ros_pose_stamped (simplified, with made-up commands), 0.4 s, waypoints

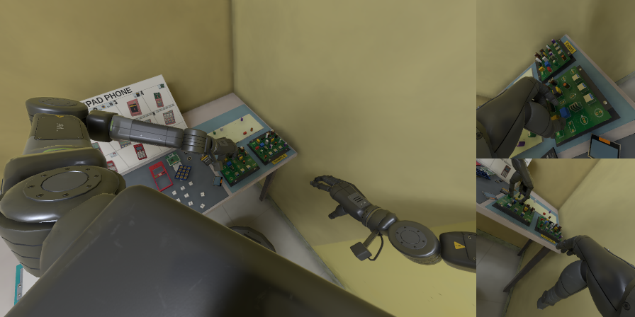R 329 -147 905, 19 23 -95, 63 72 30, 96, tips 15 -12 123, 21 106 124, 4 106 125, -13 107 122, -28 104 102. L 357 222 850, 2 2 -100, -88 48 -1, 16, tips 15 -25 124, 15 -68 126, 6 -43 68, -10 -40 60, -22 -40 54. Base. Head 26 57. Camera 58 31 1423, 48 24 -85, 44 -90 0
right_pose: {position: {x: 0.3294, y: -0.1475, z: 0.9051}, orientation: {x: 0.347, y: 0.926, z: 0.142, w: 0.052}}
right_gripper: {position: 0.0960}
right_thumb: {thumb_x: 0.0150, thumb_y: -0.0120, thumb_z: 0.1231}
right_index: {index_x: 0.0211, index_y: 0.1057, index_z: 0.1242}
right_middle: {middle_x: 0.0040, middle_y: 0.1063, middle_z: 0.1253}
right_ring: {ring_x: -0.0125, ring_y: 0.1067, ring_z: 0.1216}
right_little: {little_x: -0.0281, little_y: 0.1044, little_z: 0.1022}
left_pose: {position: {x: 0.3573, y: 0.2218, z: 0.8498}, orientation: {x: -0.511, y: 0.859, z: 0.002, w: 0.013}}
left_gripper: {position: 0.0157}
left_thumb: {thumb_x: 0.0150, thumb_y: -0.0251, thumb_z: 0.1242}
left_index: {index_x: 0.0151, index_y: -0.0682, index_z: 0.1255}
left_middle: {middle_x: 0.0064, middle_y: -0.0435, middle_z: 0.0678}
left_ring: {ring_x: -0.0101, ring_y: -0.0404, ring_z: 0.0602}
left_little: {little_x: -0.0218, little_y: -0.0400, little_z: 0.0544}
base: {forward: 0.0000, left: 0.0000, turn_left: 0.000}
head: {pan: 0.450, tilt: 0.999}

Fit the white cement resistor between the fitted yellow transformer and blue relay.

right_pose: {position: {x: 0.3295, y: -0.1473, z: 0.9051}, orientation: {x: 0.347, y: 0.926, z: 0.142, w: 0.052}}
left_pose: {position: {x: 0.4687, y: 0.3086, z: 0.8576}, orientation: {x: -0.504, y: 0.864, z: 0.003, w: 0.004}}
left_gripper: {position: 0.0158}
left_thumb: {thumb_x: 0.0151, thumb_y: -0.0250, thumb_z: 0.1243}
left_index: {index_x: 0.0148, index_y: -0.0685, index_z: 0.1255}
left_middle: {middle_x: 0.0065, middle_y: -0.0437, middle_z: 0.0737}
left_ring: {ring_x: -0.0101, ring_y: -0.0401, ring_z: 0.0652}
left_little: {little_x: -0.0214, little_y: -0.0394, little_z: 0.0583}
base: {forward: -0.0001, left: 0.0000, turn_left: 0.000}
